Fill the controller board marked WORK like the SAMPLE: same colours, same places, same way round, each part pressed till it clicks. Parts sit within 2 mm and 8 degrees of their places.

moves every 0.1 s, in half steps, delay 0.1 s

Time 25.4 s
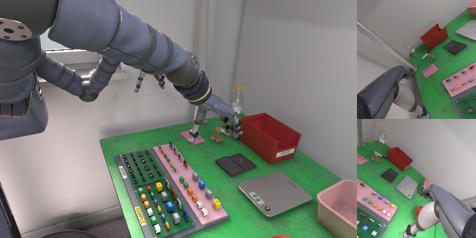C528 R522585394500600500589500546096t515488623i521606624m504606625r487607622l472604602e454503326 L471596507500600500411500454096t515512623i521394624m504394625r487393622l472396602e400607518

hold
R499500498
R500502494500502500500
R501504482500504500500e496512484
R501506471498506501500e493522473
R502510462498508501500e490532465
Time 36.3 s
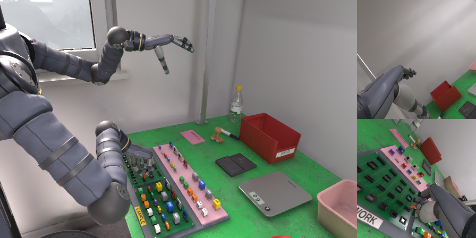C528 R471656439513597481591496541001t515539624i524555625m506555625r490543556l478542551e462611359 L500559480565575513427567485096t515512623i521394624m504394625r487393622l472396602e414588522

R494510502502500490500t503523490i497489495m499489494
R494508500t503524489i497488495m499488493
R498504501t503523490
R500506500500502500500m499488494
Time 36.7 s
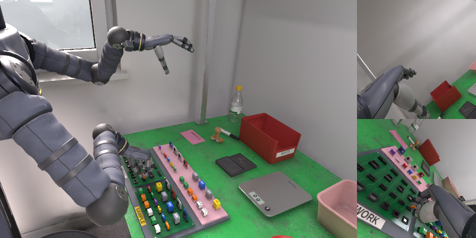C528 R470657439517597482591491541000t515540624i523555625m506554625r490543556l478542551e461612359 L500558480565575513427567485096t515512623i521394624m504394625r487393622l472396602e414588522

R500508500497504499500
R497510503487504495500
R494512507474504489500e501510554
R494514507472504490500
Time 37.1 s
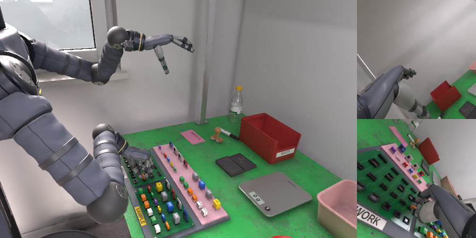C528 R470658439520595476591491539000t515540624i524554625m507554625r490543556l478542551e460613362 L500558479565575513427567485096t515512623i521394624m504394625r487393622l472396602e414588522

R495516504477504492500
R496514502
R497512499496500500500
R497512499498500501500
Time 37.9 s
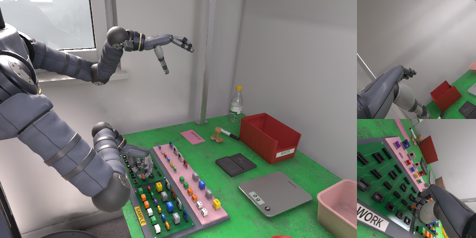C528 R469659440525590464592490538000t514540623i524554625m503554625r490543556l478542551e460615371 L500558479565575513427567485096t515512623i521394624m504394625r487393622l472396602e414588522

R496520495t509542473i495477488m501477486
R496526495m499477485
R495530493
R495532493
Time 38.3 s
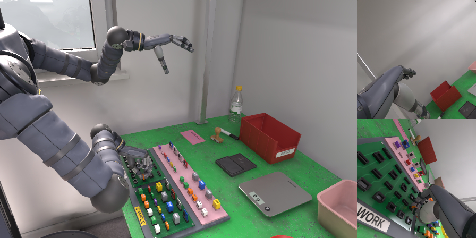C528 R469659440527590465592488538000t513541623i523554625m506555625r490543556l478542551e459615371 L500558479565575513427567485096t515512623i521394624m504394625r487393622l472396602e414588522

R495530493
hold
R494528492497498503500
hold
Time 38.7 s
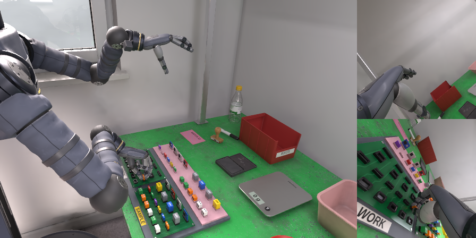C528 R469660440527590465592487538000t512541623i522554625m506555625r490543556l478542551e459615371 L500558479565575513427567485096t515512623i521394624m504394625r487393622l472396602e414588522

hold
R497514497t507533482i497482492m499482490
R500502500t502512495i499494497m500493497
R500500500t499499500i498501500m500501500
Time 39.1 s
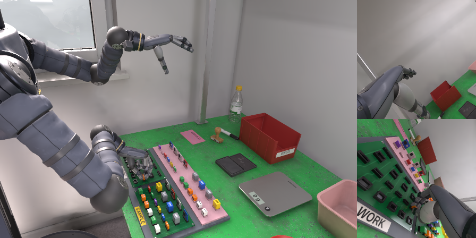C528 R470660440527589464592487538000t514541623i526554625m506555625r490543556l478542551e459615371 L500558479565575513427567485096t515512623i521394624m504394625r487393622l472396602e414588522

R498496501t499499500i496502500m499502500
R498480501t499498500i499503500m499503500 L498498501499500498500
R501462502t500497500i499504500m500503500e514488507
R510450513t501494500i500505500m500504500r500500503l500499501e520484518
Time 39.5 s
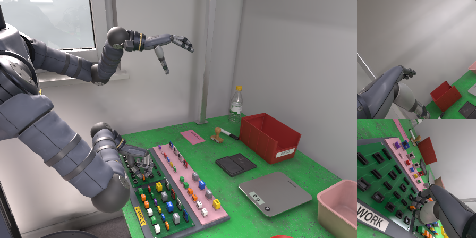C528 R469657440526590464592489538005t513538623i523558625m505559626r490543556l478542551e460615371 L500558480566574513427567485096t515512623i521394624m504394625r487393622l472396602e414588522

R525450529499500503500t502495501i501503500m501502500r500499504l500498505e522484528
R542468554500498504500r500498507l500499504e519484542
R558488571500498506500t501498501r500499504l500499503e517482551
R566498581500496506500r500500503l500500502e514480561
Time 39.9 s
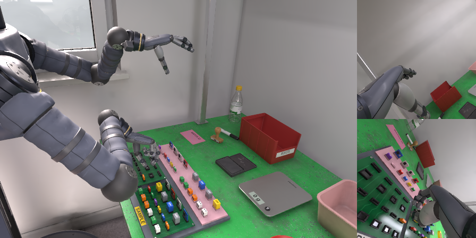C528 R476649448525590464591491539014t514533624i523561625m506561626r490541562l478540555e464612377 L500558480566574513427567485096t515512623i521394624m504394625r487393622l472396602e414588522

R567502583500496506500r500500502e513480562 L500502500
R559508575500496506500r500499503l501500502e507482558
R549516562r500500502e502486547
R531532539501498502500r500500502l500500502
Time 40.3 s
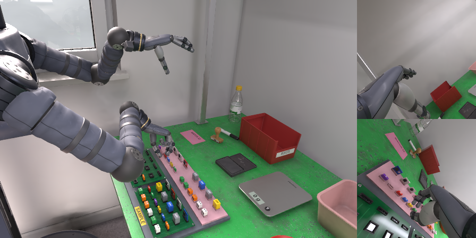C528 R489650465521591464591496541015t514532625i523561625m506561626r490540565l478540557e466608390 L500558480566574513427567485096t515512623i521394624m504394625r487393622l472396602e413588522

R517546519l500500502
R505542507
R500528500
R499514498
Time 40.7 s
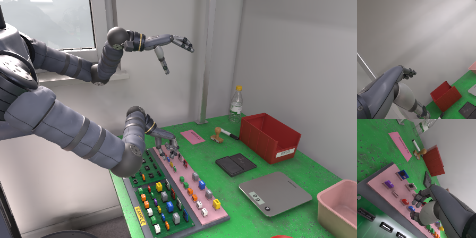C528 R492658469520591464591496542015t514532625i523561625m506561626r490540566l478539560e465608395 L500559480566574513427567485096t515512623i521394624m504394625r487393622l472396602e413588522

R500508500
hold
hold
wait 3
Rt501506500i500496500m500494500
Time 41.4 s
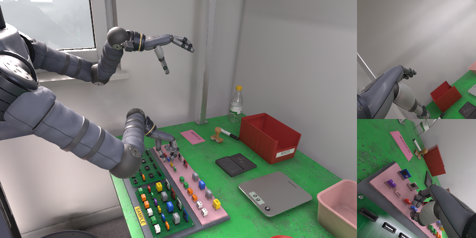C528 R492659469521591464591496542015t514532625i523561625m506561626r490540566l478540560e464609395 L500559480566574513427567485096t515512623i521394624m504394625r487393622l472396602e413588522

R499500498
Rt500506500i500495500m500494500
Rt500505500i500495500m500494500
Rt500501499i500495500m500499499
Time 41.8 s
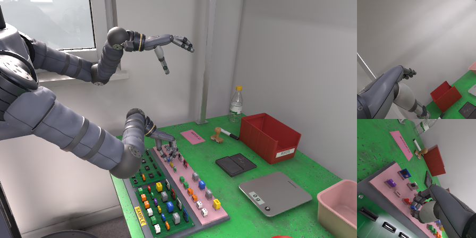C528 R492659469521591464591496542004t515537625i523557625m507556626r490540566l478540560e464609395 L500559480566574513427567485096t515512623i521394624m504394625r487393622l472396602e413588522

Rt500503499i500498500m500497499
Rt501508498i499498499m499495498r500500499l501500499
Rt501514496i499495498m499493497r500500497l501500497
Rt501517494i499493497m499491496
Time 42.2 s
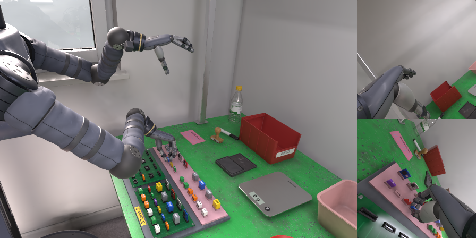C528 R492659469521591464591496542002t515538625i523555626m506554626r490540566l479540559e464609395 L500559480566574513427567485096t515512623i521394624m504394625r487393622l472396602e413588522

Rr500500497l500500497
Rr500500497l500500498
Rr500500497l500500498
R500496500r500500497l501501498
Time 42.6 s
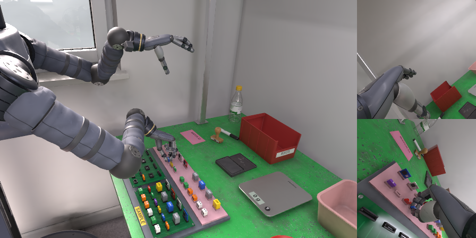C528 R492659469521591464591496542001t515539625i524555625m506555626r490540562l479540555e464609395 L500559480566574513427567485096t515512623i521394624m504394625r487393622l472396602e413588522

R500488500
R499476498i498493497m499491495r500501497l500501498
R499466498
R487470488
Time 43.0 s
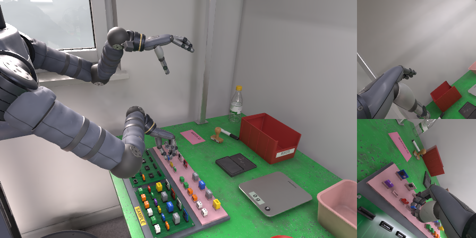C528 R492656468521591464591496542000t515539625i524555625m506554626r490541559l479541553e465608394 L500559480566574513427567485096t515512623i521394624m504394625r487393622l472396602e413588522

R464484470r499501498l500501498
R443496450e498514458
R429500438e495516450
R426500435501500502500r500502499
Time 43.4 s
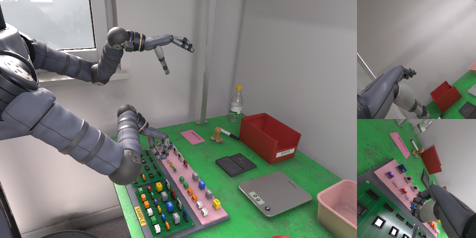C528 R484653461521591465591495542000t515539625i524555625m506554626r490542556l478542551e465609389 L500559480566574513427567485096t515512623i521394624m504394625r487393622l472396602e413589522

R429500438503500503500
R439502447509500505500
R455504458514500507500
R473508472519502509500
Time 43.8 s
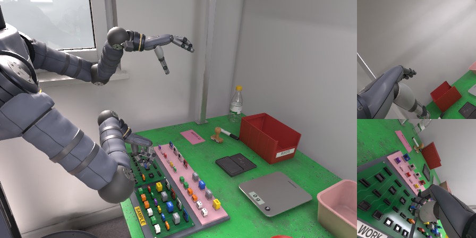C528 R469653449519593470591496542000t515539625i524555625m506554626r490543556l478542551e462614377 L500559480566574513427567485096t515512623i521394624m504394625r487393622l472396602e413588522

R490512487519502509500
R498512494514500507500
R502508499e503496486
R501504502503500501500e506496498
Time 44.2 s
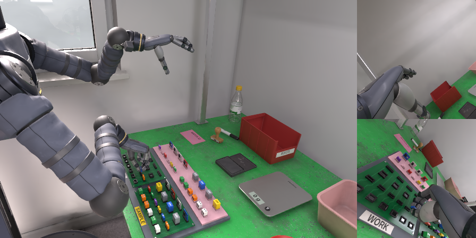C528 R467655446513597481591496541000t515539625i524555625m506554626r490543556l478542551e459615368 L500559480566574513427567485096t515512623i521394624m504394625r487393622l472396602e413589522

R501502502
hold
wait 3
R497504499497496499500t502522491i498489496m500489494
R497508499495494498500t502525489i497487495m500487493
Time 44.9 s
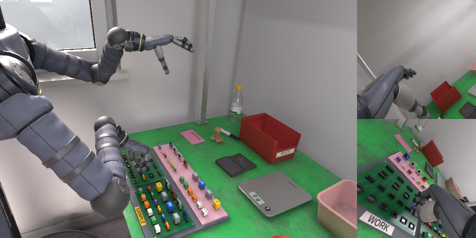C528 R467656447513597481591496541000t515539625i524555625m506554626r490543556l478542551e460614367 L500559480566574513427567485096t515512623i521394624m504394625r487393622l472396602e413589522

R498508501495496498500m499487493
R498506501497498499500t502526489
R500506500500500500500
R500508500497502499500
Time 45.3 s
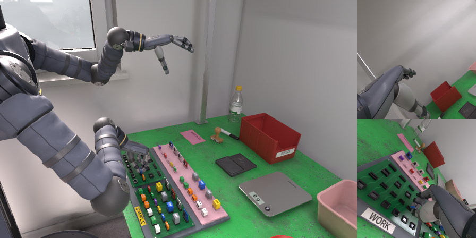C528 R467657447515597479590496544000t515539624i523554625m506554626r490543556l478542551e460614368 L500559480566574513427567485096t515512623i521394624m504394625r487393622l472396602e413589522

R496510502487504495500
R494512507476506488500
R494514507472506490500
R495516504477504492500
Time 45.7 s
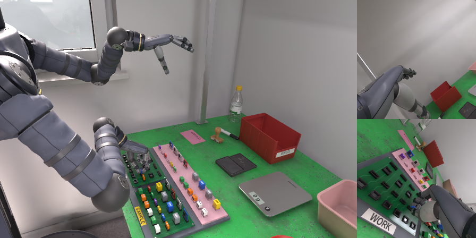C528 R466658447518594470591496542000t514540624i523555625m506554626r490543556l478542551e459616374 L500558479566574513427567485096t515512623i521394624m504394625r487393622l472396602e413589522

R496514500488502496500
hold
R498512496
hold
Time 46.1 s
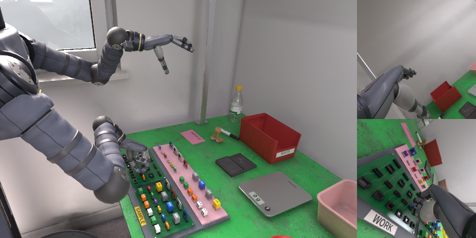C528 R466658448521590461591496540000t514540624i523555625m506554626r490543556l478542551e458616380 L500558480566574513427567485096t515512623i521394624m504394625r487393622l472396602e413589522

R498512496498500501500t505530486i497485493m499484492
R496514495499500498500t508543473i496478488m498478486
R496514495501500497500t508545471i496477487m497477485
R496520495
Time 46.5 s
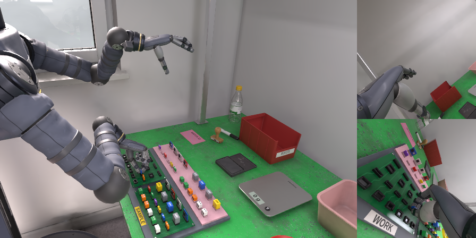C528 R466658448522589461591495540000t514540624i521554625m508554625r490543556l478542551e458616380 L500559480566574513427567485096t515512623i521394624m504394625r487393622l472396602e413589522

R495526493t509544471
R494530492498498501500
R494534492
R496534491
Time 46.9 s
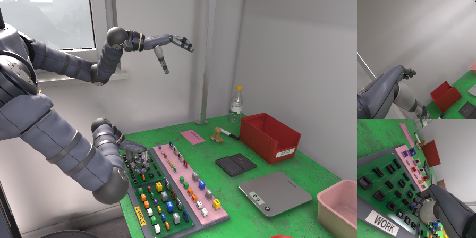C528 R466659448524589462591492540000t513541624i524554625m507555625r490543556l478542551e458617379 L500558480566574513427567485096t515512623i521394624m504394625r487393622l472396602e413589522

hold
hold
R494528492
R494526492t507535480i496483492m497480489
R498514494t502513495i499494498m499493497
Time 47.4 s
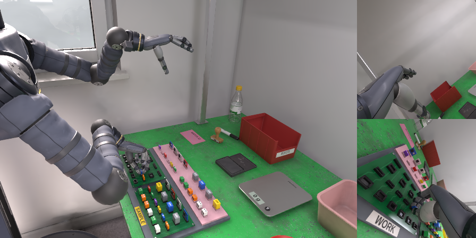C528 R466660448525589462591491540000t513541623i524554624m507555626r490543556l478542551e457617379 L500558479566574513427567485096t515512623i521394624m504394625r487393622l472396602e413589522

R500502500t500499500i501500500m500501500
R500498500t500498500i501501500m500502500e506494504
R500496500t500497500i500503500m500503500
R500482500t500497500i500504500m500503500
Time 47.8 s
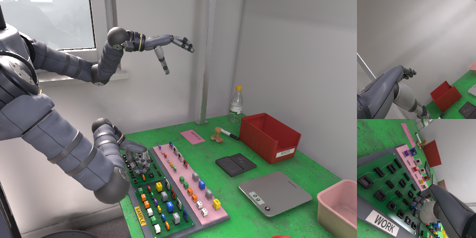C528 R466659448524589461591494541004t513538624i524556625m507558626r490543556l478542551e458617380 L500559480566574513427567485096t515512623i521394624m504394625r487393622l472396602e414589522

R503468501t501494500i500506500m500504499r500498504l500498504
R513456505t502495500i500504500m499503499r500499503l500499503
R529454514501500502500i500502500r500498506l501498506
R555468523502500504500l500500503
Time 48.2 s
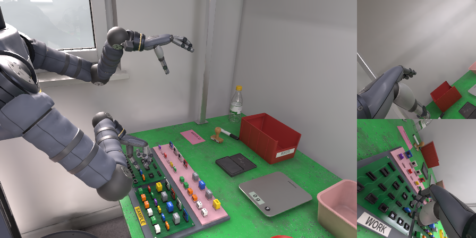C528 R468652449524589461591494541014t514533624i524562625m507562625r490542559l478540554e460615381 L500558480566574513427567485096t515512623i521394624m504394625r487393622l472396602e413588522

R577488533503500503500r500500504l500500503e529474512
R587498538503498503500r500500502l500500502e529472514
R588500540503498503500r500500502e524474516
R577508535r500500502e516482517
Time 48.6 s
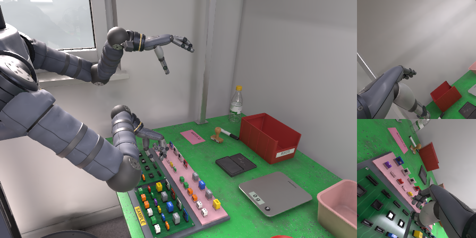C528 R484649456521590463591496541015t514532624i524562625m506562625r490541564l478540558e465610383 L500559480566574513427567485096t515512623i521394624m504394625r487393622l472396602e413589522

R561518527503498501500r500500502l501500501e508488514
R537532517503498501500r500499501e499500507
R518540508r500499501e493506505
R505536502l500499501
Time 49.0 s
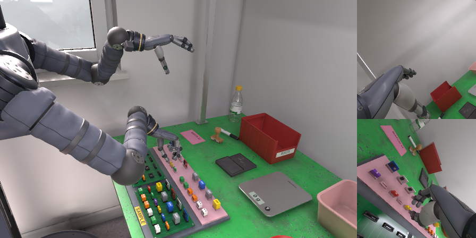C528 R496654461520591464591496542015t514532624i524562625m506562625r490541566l479540559e467607387 L500559480566574513427567485096t515512623i521394624m504394625r487393622l472396602e413588522

R500524500
R498514501
hold
R500502500
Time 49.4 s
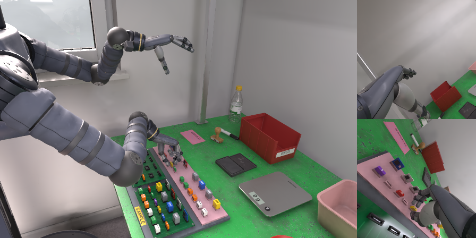C528 R496659461521591464591496542015t514532624i524562625m506562625r490540566l479539560e466609387 L500559480566574513427567485096t515512623i521394624m504394625r487393622l472396602e413588522

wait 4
Rt501503500i500496500m500495500
R499500498
Rt500503501m500495500
Rt500503501i500496501m500495500
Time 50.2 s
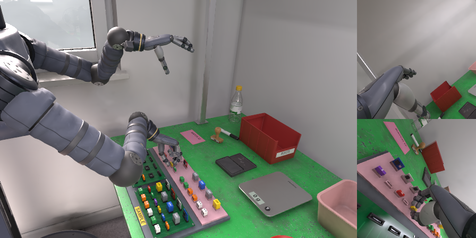C528 R496659461521591464591496542009t515534624i524559625m506559625r490540566l479539560e466609387 L500559480566574513427567485096t515512623i521394624m504394625r487393622l472396602e413588522

Rt500504500i500496500m500495500
Rt500505500i500495500m500495500
Rt500502499i499498499m500499499
Rt501507498i499496499m500497498r500500499l500500499
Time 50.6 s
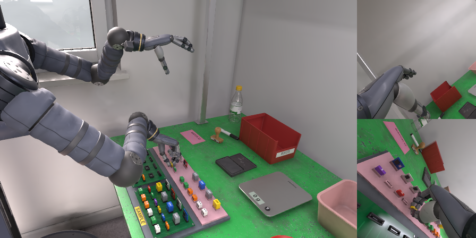C528 R496659461521591464591496542003t515537625i525555626m507554626r490540566l479539560e466609387 L500559480566574513427567485096t515512623i521394624m504394625r487393622l472396602e413588522

Rt501512495i498494497m499494496r500500497l501500497
Rt501515494i498492497m499492496
Rt501514495r500500497l501501497
Rr500500497l501501497
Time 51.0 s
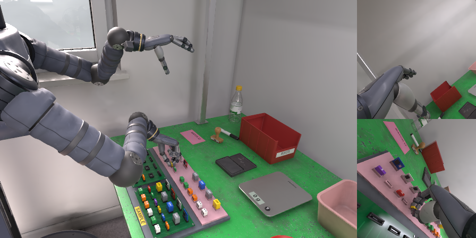C528 R496659461521591464591496542001t515539624i524555625m506554625r490540563l479539557e466609387 L500559480566574513427567485096t515512623i521394624m504394625r487393622l472396602e413588522

R500496500r500500497
R499488498r500500497l500500498
R499478498
R497466499r500501497l500500498
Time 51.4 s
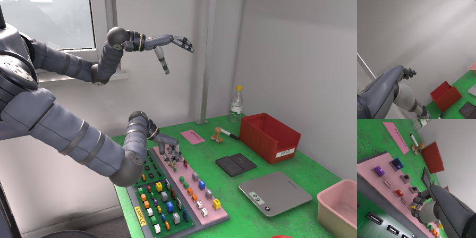C528 R496658461521591465591496542001t515538624i524554625m506554625r490540560l479540554e466608387 L500559480566574513427567485096t515512623i521394624m504394625r487393622l472396602e413588522

R483468496
R456482492
R427496487r499501499l500501499e486516493
R409500484e481520495
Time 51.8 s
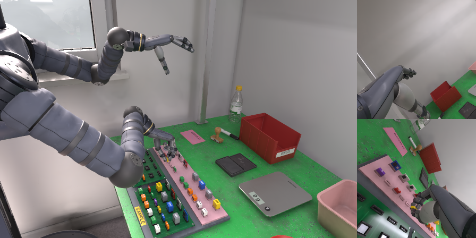C528 R490653460521591465591496542001t515538624i524554625m506554625r490541558l479540552e466608386 L500559480566574513427567485096t515512623i521394624m504394625r487393622l472396602e413588522

R405500481501500502500e476524495
R408500482503500503500i499494498r500501499l500501499e472526494
R424502484508502503500e475522487
R442504485514502507500
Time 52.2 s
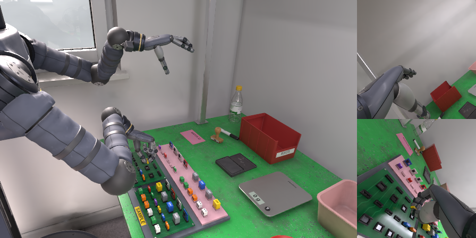C528 R470653456520592467591496542001t515538624i524554625m506554625r490542557l478541551e462613384 L500559480566574513427567485096t515512623i521394624m504394625r487393622l472396602e413589522

R465508488519500509500
R486512493520500511500
R498512496514500507500
R502508499508500503500
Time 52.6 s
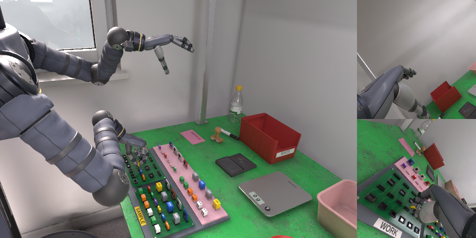C528 R463655454513597479591496541001t515538624i524554626m506554625r490542556l478542551e458616378 L500559480566574513427567485096t515512623i521394624m504394625r487393622l472396602e413588522

R500506500
hold
hold
hold
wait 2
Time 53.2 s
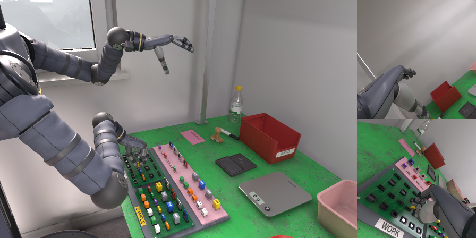C528 R463656454513597481591496541001t515538624i524554626m506554625r490542556l478542551e457617376 L500559480566574513427567485096t515512623i521394624m504394625r487393622l472396602e413588522

R500504500498500496500t502520492i498490496m499490495r500501500
R498508501498502494500t503524490i497488495m499488494
R498510501
R498510501497504497500
R497512503486504493500
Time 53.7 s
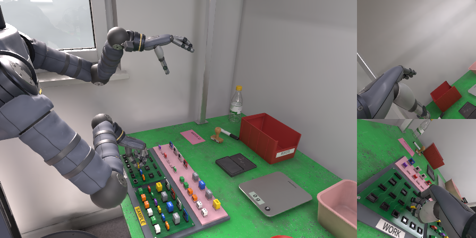C528 R463657454515597480591494540000t515539624i524554625m506554625r490543556l478542551e457617376 L500559480566574513427567485096t515512623i521394624m504394625r487393622l472396602e413588522

R497512508476504488500
R495512509474504489500
R496514506477504492500
R496512502486504497500
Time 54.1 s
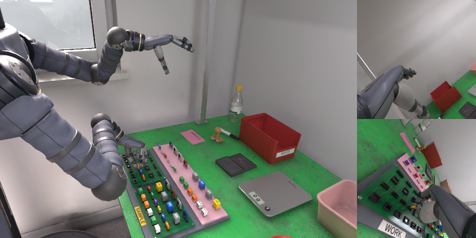C528 R463658455521592467592493538000t514539624i523554625m506554625r490543556l478542551e455618385 L500558480566574513427567485096t515512623i521394624m504394625r487393622l472396602e413588522

hold
R499510498498500501500
hold
Rt505528487i497486494m499485492
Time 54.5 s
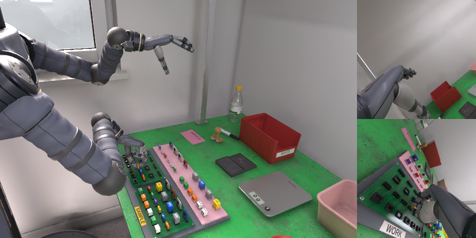C528 R463658455522589461593493537000t514539624i523554625m506554625r490543556l478542551e454618388 L500559479566574513427567485096t515512623i521394624m504394625r487393622l472396602e413588522

R498512496501500497500t507541475i495479489m498479487
R498514494503500497500t508543473i495477488m499478486
R498518494t509543472
R496524495500498500500m498477485e500502496
